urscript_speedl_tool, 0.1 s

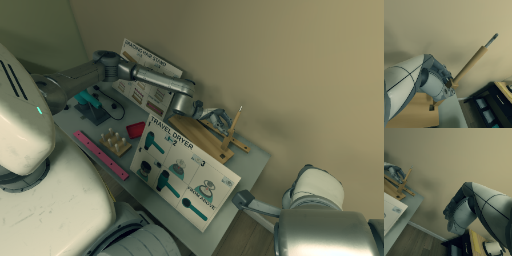R 248 380 135, 22 97 11, 63 -23 74, 0, tips 23 48 87, 19 51 134, 6 47 80, -10 43 71. L 232 653 512, 65 42 -63, -66 -9 -75, 16, tips 16 -32 134, 26 -64 136, 7 -65 135, -11 -47 60. Base. Camera 861, 9 78 62, 99 -11 0

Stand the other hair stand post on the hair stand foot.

speedl(in_tool([0.000, 0.000, 0.000, 0.00, 0.00, 0.00]), a=5) # right
rq_move(255) # right
set_thumb([0.000, 0.000, 0.000]) # right
set_index([0.000, 0.000, 0.000]) # right
set_middle([0.000, 0.000, 0.000]) # right
set_ring([0.000, 0.000, 0.000]) # right
speedl(in_tool([-0.098, 0.013, 0.091, -0.06, -0.10, 0.24]), a=5) # left
rq_move(251) # left
set_thumb([0.000, 0.000, 0.000]) # left
set_index([0.000, 0.000, 0.000]) # left
set_middle([0.000, 0.000, 0.000]) # left
set_ring([0.000, 0.000, 0.000]) # left
set_base([0.000, 0.000, 0.00])
